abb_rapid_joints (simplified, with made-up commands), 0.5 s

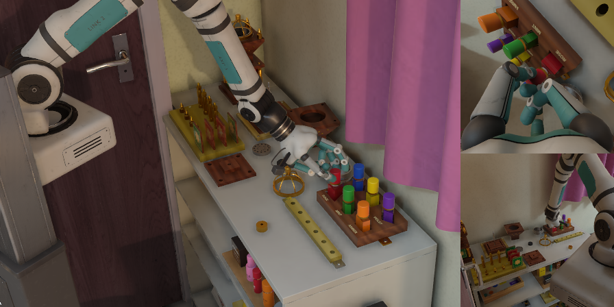R joints 32 50 109 51 -29 -131, 542 -412 87, 31 -64 -71, 76 61 -22, 20, tips 0 -15 145, -22 7 87, -9 -14 111, -12 18 149, -39 -13 146. Torso joints 766. Base. Camera -594 -1286 1115, 57 61 -55, 69 -72 -8
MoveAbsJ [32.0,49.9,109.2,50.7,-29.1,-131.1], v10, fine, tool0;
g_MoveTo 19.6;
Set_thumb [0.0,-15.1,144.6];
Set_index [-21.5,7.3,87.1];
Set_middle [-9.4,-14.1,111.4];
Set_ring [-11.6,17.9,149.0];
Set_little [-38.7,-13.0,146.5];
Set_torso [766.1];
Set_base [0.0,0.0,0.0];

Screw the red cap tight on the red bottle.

MoveAbsJ [25.7,54.9,97.1,95.2,-40.0,-149.6], v400, fine, tool0;
g_MoveTo 5.2;
Set_thumb [0.0,-2.6,136.8];
Set_index [-20.1,6.6,93.4];
Set_middle [-11.5,-16.4,104.8];
Set_ring [-2.1,-1.5,137.8];
Set_little [-38.6,-13.0,146.4];
